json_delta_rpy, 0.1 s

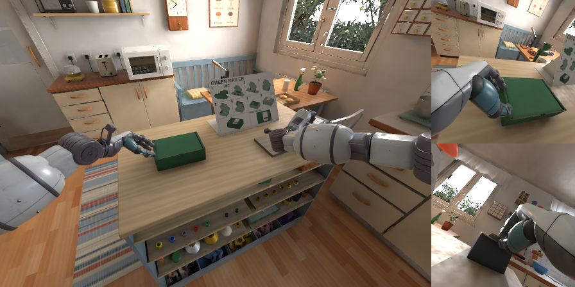R 770 -718 104, 26 -84 -48, 14 -46 88, 0, tips 22 49 152, 29 66 154, 6 66 154. L 827 57 84, 1 -73 -69, -99 -8 7, 47, tips 24 -24 153, 31 -92 154, 6 -93 154. Base. Head -19 38. Camera 206 -28 551, 75 -26 -61, -33 -95 0

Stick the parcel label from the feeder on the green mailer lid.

{"right": {"position": {"x": 0.1, "y": 0.1, "z": 5.9}}, "left": {"grip": 0.41}}
